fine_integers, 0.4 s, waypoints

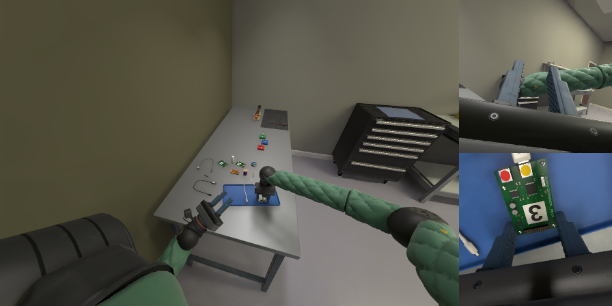R 729 169 18, 0 0 -100, 39 -92 0, 49. L 459 252 286, 79 -36 49, -41 -91 -1, 31. Camera 134 47 786, 69 41 -59, 51 -86 0
72876,16858,1754,30789,6194,-81,4874,45944,25233,28596,13927,-3174,23892,3064

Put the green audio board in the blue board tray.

72928,16808,1602,30802,6192,-97,3907,45971,25235,28588,13921,-3171,23895,3064
